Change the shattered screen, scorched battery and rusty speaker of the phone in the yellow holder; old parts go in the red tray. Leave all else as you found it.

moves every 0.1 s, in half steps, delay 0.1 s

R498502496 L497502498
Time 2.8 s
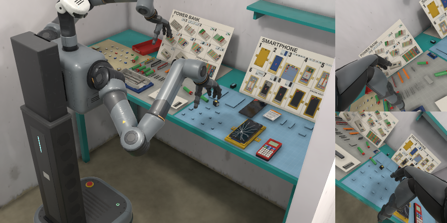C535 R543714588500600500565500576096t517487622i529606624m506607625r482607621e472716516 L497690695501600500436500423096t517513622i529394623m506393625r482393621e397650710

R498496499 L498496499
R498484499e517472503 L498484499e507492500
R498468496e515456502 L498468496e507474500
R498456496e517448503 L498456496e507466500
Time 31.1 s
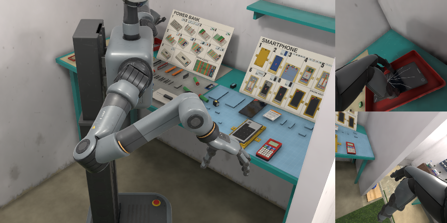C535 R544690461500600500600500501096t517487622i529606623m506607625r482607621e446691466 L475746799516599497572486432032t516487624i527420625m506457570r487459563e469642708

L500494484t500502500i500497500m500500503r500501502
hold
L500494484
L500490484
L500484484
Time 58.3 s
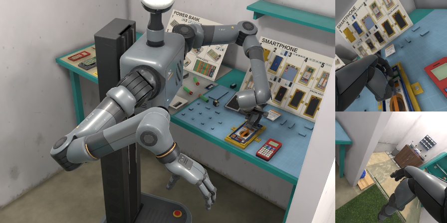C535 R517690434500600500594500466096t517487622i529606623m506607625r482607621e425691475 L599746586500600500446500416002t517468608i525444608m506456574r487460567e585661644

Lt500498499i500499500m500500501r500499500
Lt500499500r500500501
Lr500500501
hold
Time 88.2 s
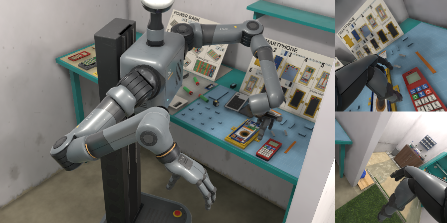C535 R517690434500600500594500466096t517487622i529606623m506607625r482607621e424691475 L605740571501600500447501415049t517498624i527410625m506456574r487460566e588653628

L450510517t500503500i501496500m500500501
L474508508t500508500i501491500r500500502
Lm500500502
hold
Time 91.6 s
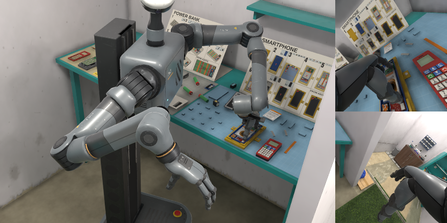C535 R517690434500600500594500466096t517487622i529606623m506607625r482607621e424691475 L594745575501600502447502415055t517502624i528406625m506456575r487460567e588656629

Li500501500
Lt500494501i500507501m500500498r500500498
Lt500487501i499513501m500500497r500500497
Lt500485501i499514501m500500497r500500497
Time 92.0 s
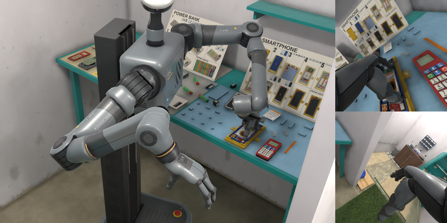C535 R517690434500600500594500466096t517487622i529606623m506607625r482607621e424691475 L594745575501600501447501415054t517502624i528407625m506456575r487460567e588656629

Lt500488501i499511500m500500497r500500497
Lt501492501i500509501m500500497r500500497
Lt501490501i499510501m500500497r500500497
Lt501479500i498520499m500500497r500500497
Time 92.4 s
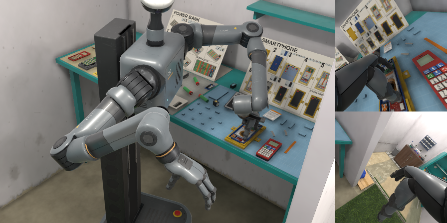C535 R517690434500600500594500466096t517487622i529606623m506607625r482607621e424691475 L594745575501600501447501415050t516499624i528409626m506456570r487460562e588656629

Lt502469499i498529497m500500497r500500497
Li498530497m500500497
Lm500500497r500499498
hold
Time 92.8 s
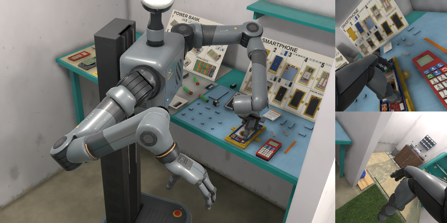C535 R517690434500600500594500466096t517487622i529606623m506607625r482607621e424691475 L594745575501600501447501415050t515499624i528410626m506456566r487460559e588656629

Lm500499498r500499499
hold
L497502501r500499499
L497500501
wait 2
L497498501
hold
L496496502
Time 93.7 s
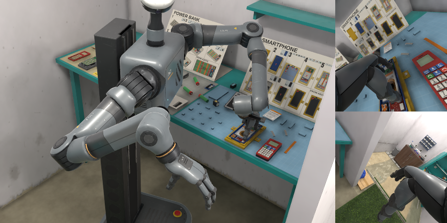C535 R517690434500600500594500466096t517487622i529606623m506607625r482607621e425691475 L594745575500600501447501415050t515499624i528410626m506455564r486458557e588656629

hold
L497496501
hold
hold
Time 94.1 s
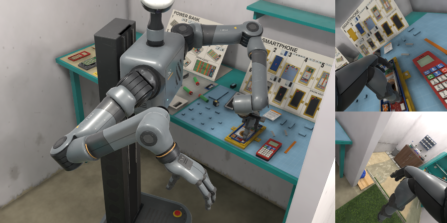C535 R517690434500600500594500466096t517487622i529606623m506607625r482607621e425691475 L594744575501600501447501415050t514499624i528410626m506455564r486458557e588655629

hold
L505484496t504475500i498524499
L520470491t504479500i499521499
L550478479t504482501i499518500
L581494467t503484501i499516500
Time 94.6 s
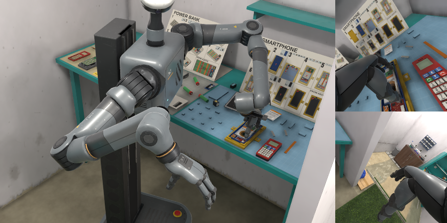C535 R517690434500600500594500466096t517487622i529606623m506607625r482607621e424691475 L597740573501600501447501415050t514499624i528409626m506455564r486458557e588653629

L600500457t503486501i499514500
L606502456t502487501i499513500
L606500456i499512500
L603502457t502488501
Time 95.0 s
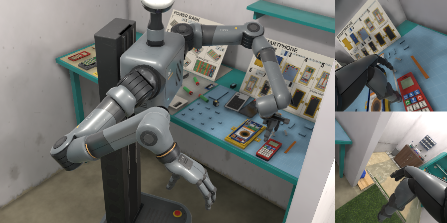C535 R517690434500600500594500466096t517487622i529606623m506607625r482607621e424691475 L617740566500600502447501415050t515499624i528409626m506455564r486458557e588654623

L593512462i499511500
L577526469t502489501
L546538481
L516540493
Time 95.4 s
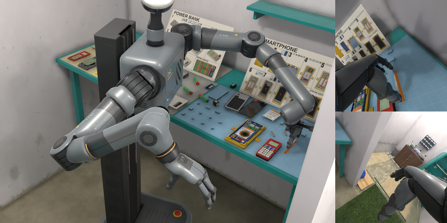C535 R517690434500600500594500466096t517487622i529606623m506607625r482607621e424691475 L637742557500600502447501415051t515499624i528409626m506455564r486458557e587660610

L499532502i499510501
L495518504
L496510502
L497506501
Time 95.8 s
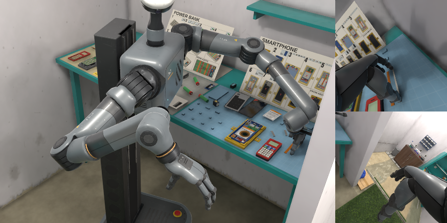C535 R517690434500600500594500466096t517487622i529606623m506607625r482607621e424691475 L640749556500600501447501415050t516499624i528409626m506455564r486458557e586664607

hold
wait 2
Lt502492501i500509500
Lt502498500i500502500m500501505r500501504
Lt502505500i501494500m500502508r500500507
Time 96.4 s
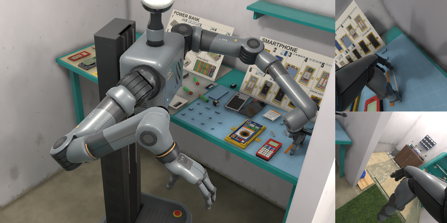C535 R517690434500600500594500466096t517487622i529606623m506607625r482607621e425691475 L640749556501600501447501415050t515499624i528409626m506455564r486458557e586664607

Lt502508499i501492499m500500506r500502509
Lt501508499i501491499m500499506
Lt501508498i501494498m500500504
L496502502i500499500
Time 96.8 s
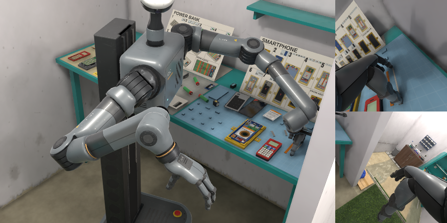C535 R517690434500600500594500466096t517487622i529606623m506607625r482607621e425691475 L640749556501600501447501415060t517505624i528402625m506456572r487460566e586664607

L495498501i500501500
L495492501
L496488502
L496484502t500498501
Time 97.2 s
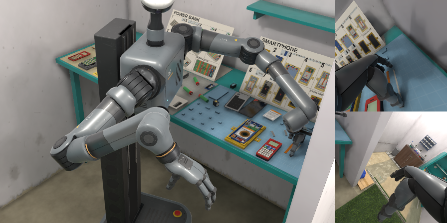C535 R517690434500600500594500466096t517487622i529606623m506607625r482607621e425691475 L640748556501600501447501415064t517509623i528401625m506457574r487460566e586664607

L496482502
L497484501t500497501
hold
hold
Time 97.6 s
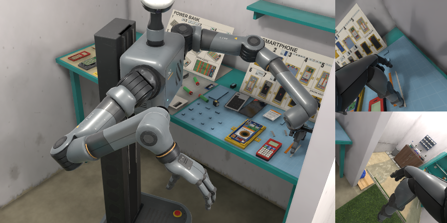C535 R517690434500600500594500466096t517487622i529606623m506607625r482607621e425691475 L640745556501600501447501415063t517508624i528401625m506457574r487460566e587662608

L496500502
hold
L493488503t500495500i500506500
L488466504t500490500i499511500
L466460514t500489500i499512500
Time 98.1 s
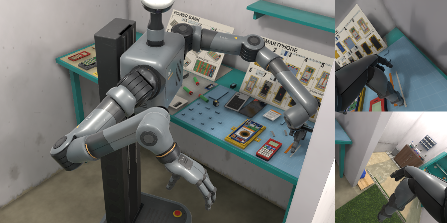C535 R517690434500600500594500466096t517487622i529606623m506607625r482607621e424691475 L640744557501600501447501415059t517505624i528403625m506457574r487460566e587661609

L429474532t500491500i499511500
L401488545t500491500i500505500
L388496552t500497500i500505500
L382500553t500499500
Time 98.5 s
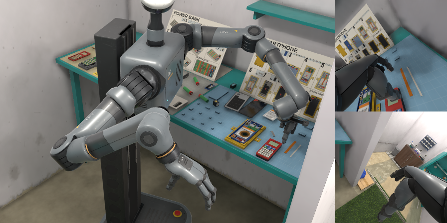C535 R517690434500600500594500466096t517487622i529606623m506607625r482607621e424691475 L627738562501600501447501415039t517492624i527417625m506457574r487460566e588654619

L381502550t500499500
L384502550502498501500
L392502547
L414512539t499502500
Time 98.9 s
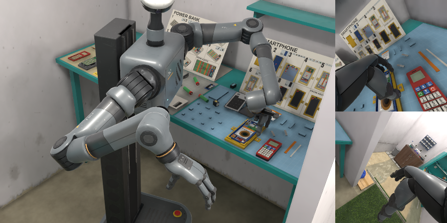C535 R517690434500600500594500466096t517487622i529606623m506607625r482607621e424691475 L602737573502600500447501415036t517490624i527419625m506457574r487460566e588651630

L446526524t500498500i500505500
L473528510t500500499i500500499
L489516503i500501500
Lt499499500i500497500
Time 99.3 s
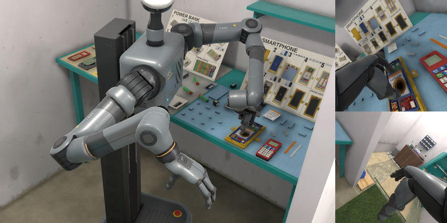C535 R517690434500600500594500466096t517487622i529606623m506607625r482607621e425691475 L590741578502600501447502415033t517489624i526422625m506457574r487460566e588653632

hold
Lt500502500i501495500
hold
hold
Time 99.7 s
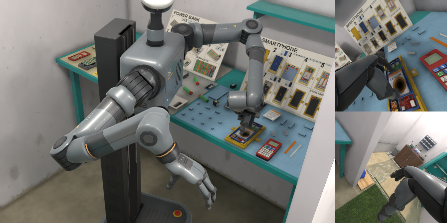C535 R517690434500600500594500466096t517487622i529606623m506607625r482607621e425691475 L589742578501600501447502415035t517489624i527419625m506457574r487460566e588654632

L498502499
hold
hold
hold
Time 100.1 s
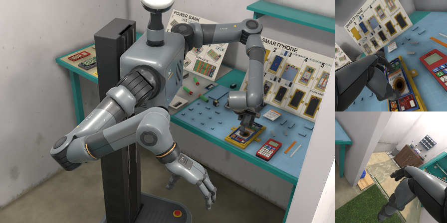C535 R517690434500600500594500466096t517487622i529606623m506607625r482607621e425691475 L590742578501600501447502415039t517491623i527416625m506457574r487460566e588654632

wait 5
L497508501
L497516501499498502500
L497518501
L498514499
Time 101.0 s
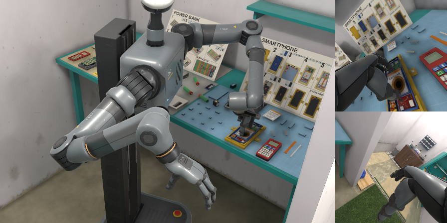C535 R517690434500600500594500466096t517487622i529606623m506607625r482607621e425691475 L590744578500600501448501414039t517491623i527416625m506457574r487460566e588655632

L498510499
L497506501
hold
hold
hold
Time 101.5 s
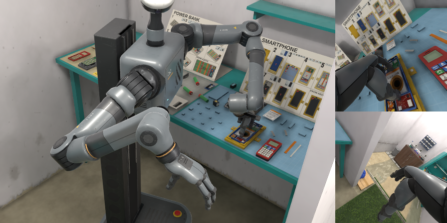C535 R517690434500600500594500466096t517487622i529606623m506607625r482607621e425691475 L590745578500600501448501415039t517491623i527416625m506457574r487460566e588656631

L497504501
L497506501
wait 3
Lt500494500i500505500
hold
hold
Lt500496500i500505500
Li500505500
Lt500501500
Li499505500
Lt500490499i499510499m500500499r500500499
Lt501478497i498521496m500500497r500500497
Lt502469494i497530493
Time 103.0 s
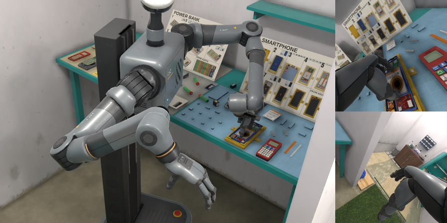C535 R517690434500600500594500466096t517487622i529606623m506607625r482607621e425691475 L590745578500600501448501414035t517489623i527419625m506457574r487460566e588656631

Lm500500497r500500497
Lm500500497r500500497
Lm500500497r500500497
L497504501t503469494m500500497r500500497
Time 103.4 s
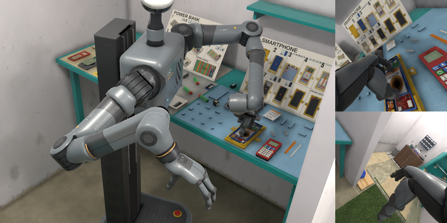C535 R517690434500600500594500466096t517487622i529606623m506607625r482607621e425691475 L590745578500600501448501414034t516488623i527419625m506456570r487460562e588656631

L497502501
Lt503471494i498529493m500500497r500499497
L496500500t503472495i498527494m500500497
Lt502474496i498525495
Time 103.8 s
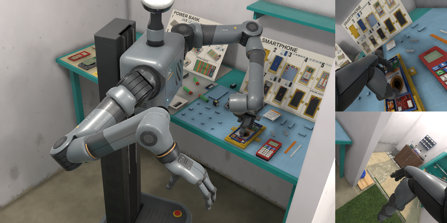C535 R517690434500600500594500466096t517487622i529606623m506607625r482607621e425691475 L590745578500600501448501414034t516488624i527419625m506456567r487460559e588656632

L496498500t502475496i498524495m500499498r500499499
Lt502476496
L497496501i498524495m500499499r500499499
Lr500499499
L497494501t502475496i498525495
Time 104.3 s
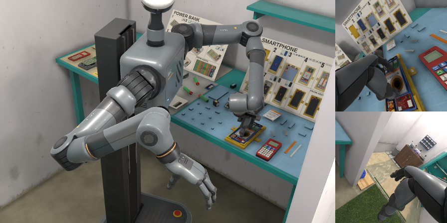C535 R517690434500600500594500466096t517487622i529606623m506607625r482607621e425691475 L590745578500600501448501414034t516488624i527419625m506455564r487458557e588656632

L497496501
L497496501
L497492501
L497486501
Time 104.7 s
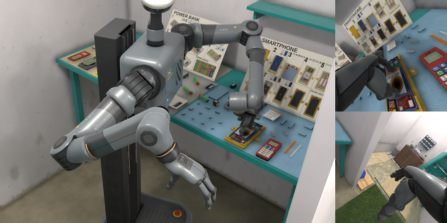C535 R517690434500600500594500466096t517487622i529606623m506607625r482607621e425691475 L590744578500600501448501415035t515488624i527419625m506455564r486457556e588655632

L497480501
L497472501
L497464501
L497456501
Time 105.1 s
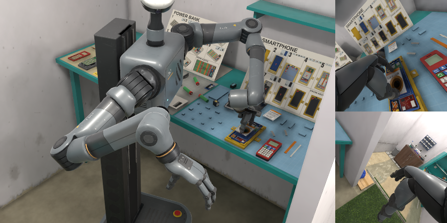C535 R517690434500600500594500466096t517487622i529606623m506607625r482607621e425691475 L590739578500600501448501415035t515488624i527419625m506455564r486457556e587653633

L498454499
L497460501e496468500
L497470501e495466492
L497482501e497478493
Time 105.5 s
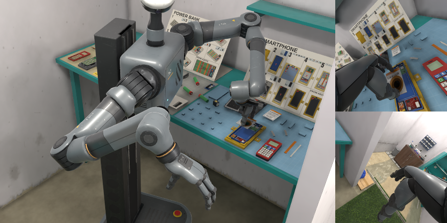C535 R517690434500600500594500466096t517487622i529606623m506607625r482607621e425691475 L590730578500600500448501415035t515488624i527419625m506455564r486457556e586646635

hold
hold
hold
B497500503
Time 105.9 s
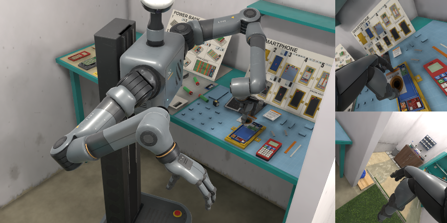C535 R517690434500600500594500466096t517487622i529606623m506607625r482607621e425691475 L590727578500600501448501415035t515488624i527419625m506455564r486457556e586643635

B488500512
B475499524
R491498507 L491498507 B462499533
B452498538
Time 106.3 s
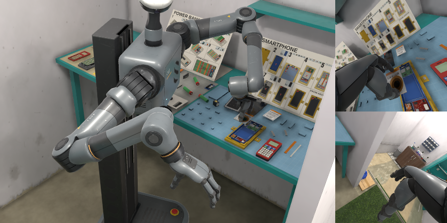C535 R521691437500600500596500471096t517487622i529606623m506607625r482607621e425691474 L586728585500600501453501412035t515488624i527419625m506455564r486457556e578643642

R490496505 B444498546
B439497554
L497500498 B437497556
R498504499 B438497558
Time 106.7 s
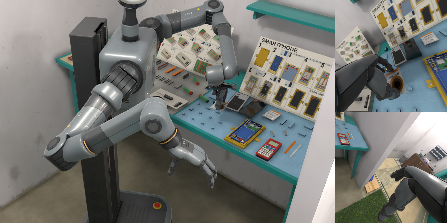C535 R518689452500600500599500486096t517487622i529606623m506607625r482607621e419690473 L560727608500600501466501406035t515488624i527419625m506455564r486457556e545643662

B442498553
B448499548
B458499539
R501504494 B469500530
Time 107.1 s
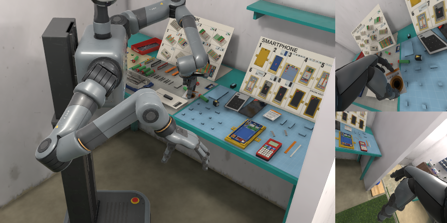C535 R514689468500600500600500503096t517487622i529606623m506607625r482607621e413691471 L529727628500600500483500401035t515488624i527419625m506455564r486457556e505643679

B481500517
R503506495 L505504496
hold
hold
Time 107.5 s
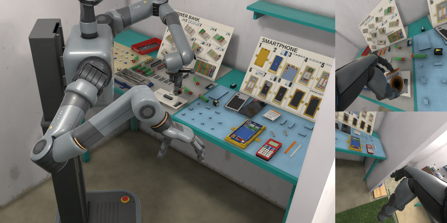C535 R512689472501600500600499509096t517487622i529606623m506607625r482607621e411690470 L517727634500600500489500401035t515488624i527419625m506455564r486457556e490643683

hold
hold
hold
hold
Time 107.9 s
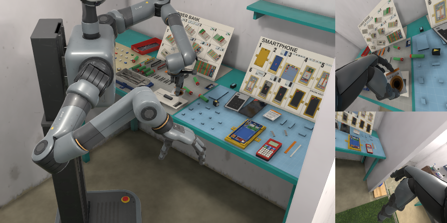C535 R512690472500600500600500509096t517487622i529606623m506607625r482607621e411691470 L518727633500600501489501401035t515488624i527419625m506455564r486457556e491643683

hold
hold
hold
L509500520
